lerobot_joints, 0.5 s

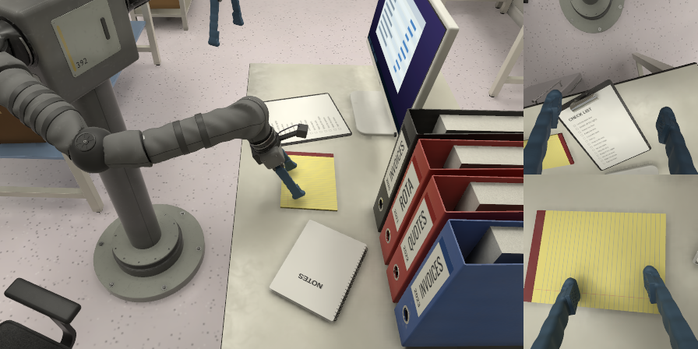R joints 73 10 -68 62 -142 83 -15, 730 23 34, 37 30 -88, 63 -78 0, 85. L joints 120 58 -91 123 -108 127 -154, 380 250 257, 0 0 -100, -6 100 0, 124. Camera 1002 -607 785, -34 59 -73, 86 51 0
{"right_j1.pos": 73.0, "right_j2.pos": 9.8, "right_j3.pos": -68.1, "right_j4.pos": 62.1, "right_j5.pos": -142.0, "right_j6.pos": 83.3, "right_j7.pos": -15.0, "right_grip.pos": 69, "left_j1.pos": 120.2, "left_j2.pos": 58.5, "left_j3.pos": -91.1, "left_j4.pos": 123.0, "left_j5.pos": -108.1, "left_j6.pos": 127.0, "left_j7.pos": -154.3, "left_grip.pos": 100}

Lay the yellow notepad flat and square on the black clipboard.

{"right_j1.pos": 76.5, "right_j2.pos": -1.2, "right_j3.pos": -67.2, "right_j4.pos": 43.6, "right_j5.pos": -140.5, "right_j6.pos": 79.7, "right_j7.pos": -18.3, "right_grip.pos": 69, "left_j1.pos": 120.2, "left_j2.pos": 58.4, "left_j3.pos": -91.1, "left_j4.pos": 123.0, "left_j5.pos": -108.1, "left_j6.pos": 127.0, "left_j7.pos": -154.3, "left_grip.pos": 100}
